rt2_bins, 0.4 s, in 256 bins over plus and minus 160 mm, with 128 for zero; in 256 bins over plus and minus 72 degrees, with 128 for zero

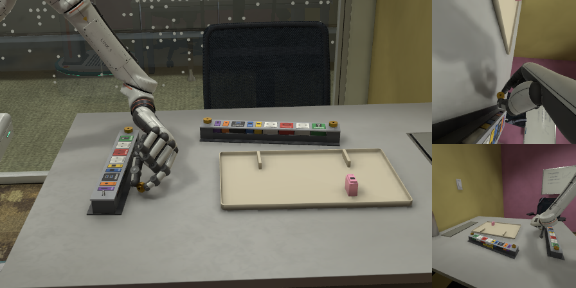R 561 -177 38, -47 -64 -61, 79 -61 4, 3, tips 22 56 175, 21 95 177, 9 64 89, -14 60 80, -31 59 72. Base. Camera 624 -1525 741, 9 91 -41, 99 -11 -2

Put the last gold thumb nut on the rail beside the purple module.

0 123 126 152 129 131 127 255 127 128 129 128 128 128 128 128 128 128 128 128 128 128 128 128 128 128
